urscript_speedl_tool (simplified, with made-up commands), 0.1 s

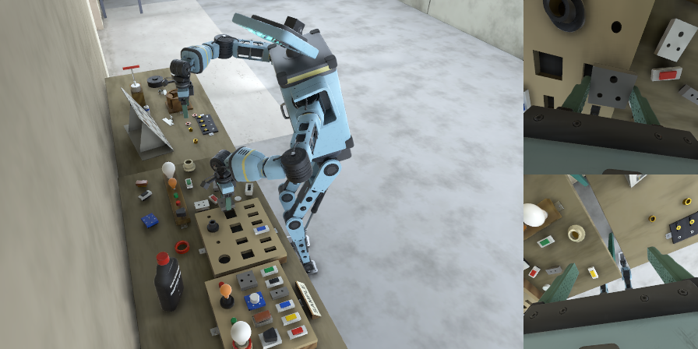R -379 990 1727, -1 100 0, -11 0 99, 110. L -172 1157 1255, -1 100 0, -37 0 93, 60. Base. Camera 1258, -1 63 78, 100 2 0

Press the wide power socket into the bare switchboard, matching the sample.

right: speedl(in_tool([0.000, 0.000, 0.000, 0.00, 0.00, 0.00]), a=5)
right: rq_move(0)
left: speedl(in_tool([-0.019, -0.060, 0.037, 0.03, 0.00, 0.06]), a=5)
left: rq_move(140)
set_base([0.000, 0.000, 0.00])
